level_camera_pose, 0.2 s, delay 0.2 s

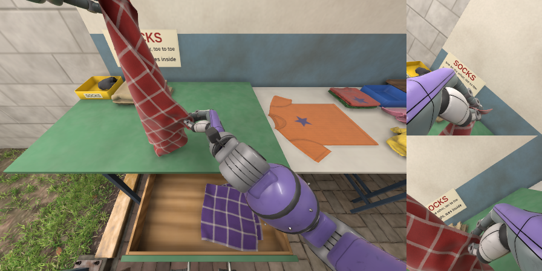R -48 275 303, -83 37 42, 42 -8 90, 0, tips 16 47 122, 23 56 125, 4 54 125, -13 49 122. L -163 8 360, 70 34 62, 66 0 -75, 0, tips 15 -43 124, 22 -52 126, 4 -47 126, -13 -47 122. Base. Head 0 48. Camera 1285, 0 74 67, 100 0 0
R488569326417537542542492590000t500500500i500500500m500500500r500500500 L459502340570534562566500425000t500500500i500500500m500500500r500500500 B500500500 E500500

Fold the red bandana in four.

R496566330420547538533481593000t502518491i497485493m501494497 L458504340572534560564500423000t506463478i496526486m502512492r501499500 E500499
